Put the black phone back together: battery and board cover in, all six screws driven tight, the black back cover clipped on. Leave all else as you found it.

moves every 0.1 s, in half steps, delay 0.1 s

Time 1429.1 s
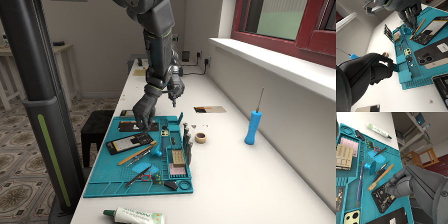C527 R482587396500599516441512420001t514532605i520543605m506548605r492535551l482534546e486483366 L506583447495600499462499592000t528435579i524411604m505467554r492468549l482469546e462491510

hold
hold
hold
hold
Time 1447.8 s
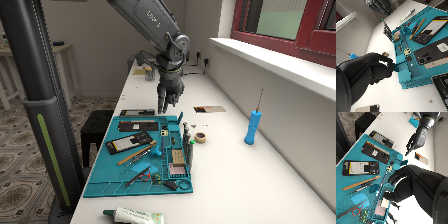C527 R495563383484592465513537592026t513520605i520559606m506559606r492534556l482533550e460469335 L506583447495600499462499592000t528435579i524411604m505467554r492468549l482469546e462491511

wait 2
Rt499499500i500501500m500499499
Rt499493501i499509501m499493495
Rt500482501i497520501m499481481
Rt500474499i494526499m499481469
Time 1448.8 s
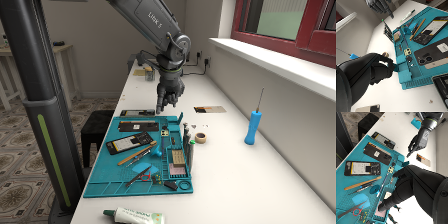C527 R495563383483592465512537592059t513490603i514587605m504537566r492534556l482533550e460469335 L505583447495600499462499592000t528435579i524411604m505467554r492468549l482469546e462491511

hold
R498500502
R498506502e500508500 L498496502e506498503
R498514502e500516500 Le511498506
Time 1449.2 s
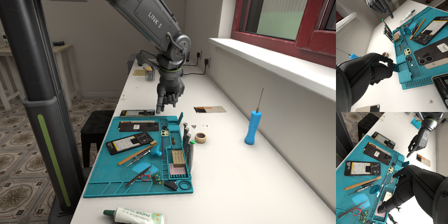C527 R495563383483592465512537592059t512490603i513585605m505537562r492534556l482533550e460469335 L505583447495600499462499592000t528435579i524411604m505467554r492468549l482469546e462491511

R498522502e500526500 Le517498511
R498530502e500534500 Le520498513
R498538502e500542500 Le522496514
R498544502e500548500 Le524496514
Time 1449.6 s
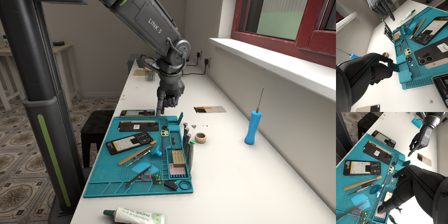C527 R495568383483592465512537592059t512490603i513585605m505537562r492534556l482533550e460474335 L506583447495600499462499592000t528435579i524411604m505467554r492468549l482469546e466490513

R498548502e500552500 Le526494512
R498550502e500554500 Le524494512
R498552502e500554500 Le523494510
R498550500e500554500 Le521494507
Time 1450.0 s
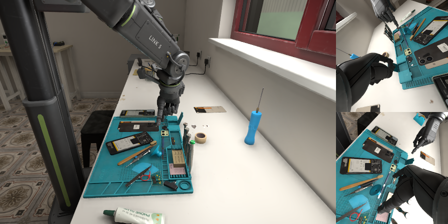C527 R495576383483592465512537592059t512490603i513585605m505537562r492534556l482533550e460483335 L506583447495600499462499592000t528435579i524411604m505467554r492468549l482469546e470489515

R498548502e500550500 Le517496505
R498544502e500546500 L496498501e514498504
R498536502e500540500 Le510500504
R496530501e500532500 L496500501e508502503
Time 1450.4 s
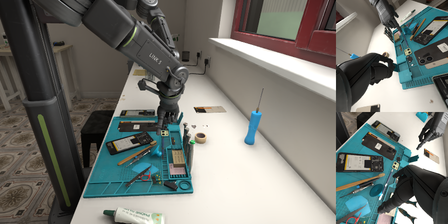C527 R495584383483592465512537592059t512490603i513586605m505537562r492534556l482533550e460490335 L506583447495600499461499592000t528435579i524411604m505467554r492468549l482469546e473488515

R496520501e500524500
R498512502
hold
hold
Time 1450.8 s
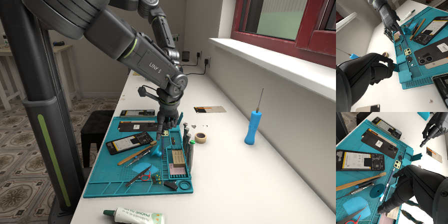C527 R495587383483592465512537592059t512490603i513586605m505537562r492534556l482533550e460493335 L506583447495600499462499592000t528435579i524411604m505467554r492468549l482469546e473487515

hold
hold
hold
hold
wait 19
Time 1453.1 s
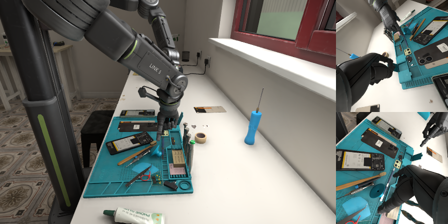C527 R495587383483592465512537592060t512490603i513587604m505537562r492534556l482533550e460493335 L506583447495600499462499592000t528435579i524411604m505467554r492468549l482469546e473488515

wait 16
R498506498t500509502i499496501
R501514494t500515502i499490501
R502520490t500516501i500488500
R504524488t500512500i500492499
R504524490t500510499
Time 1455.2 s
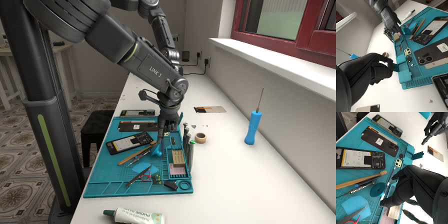C527 R495590382483592465512537592037t512506605i513574606m505537562r492534556l482533550e460495336 L506583447495600499462499592000t528435579i524411604m505467554r492468549l482469546e473488515

R502524490t500512500i500494499
R499522492t500506500i500489500
R499522492t500503500i500488500
R497520493t500502500i500495500
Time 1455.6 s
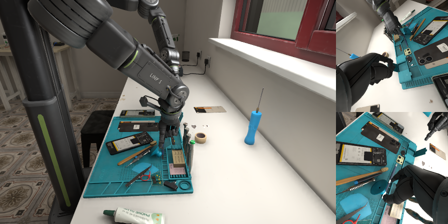C527 R496594380483592465512537592023t512515604i513564605m505537562r492534556l482533550e461497337 L506583447495600499462499592000t528435579i524411604m505467554r492468549l482469546e473488515

R495518493i500497500
R493516495t501505499i501494499
R493516495t502520495i503478494m500500498r500500498l500500499
R493516495t500504499i500496499m500499500r500499500l500499500
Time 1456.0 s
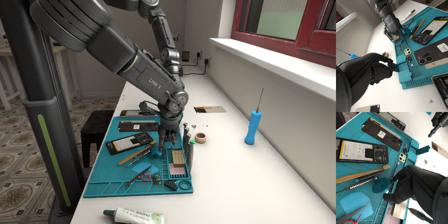C527 R495597379483592465512537592012t513521603i514555604m505537562r492534555l482533550e461498337 L506583447495600499462499592000t528435579i524411604m505467554r492468549l482469546e473488515

R493516495t499496501i499506501m500500501r500499500
R493516493m500500501r500500501
R495516493
R495512495
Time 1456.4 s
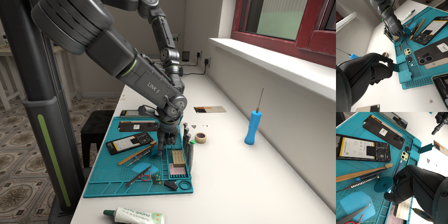C527 R495599378484592465512537592016t512518604i513557604m505537562r492534555l482532550e461499338 L505583447495600499462499592000t528435579i524411604m505467554r492468549l482469546e473488515

R495510495500500500500i499505501
Ri499506502
R497508495
hold
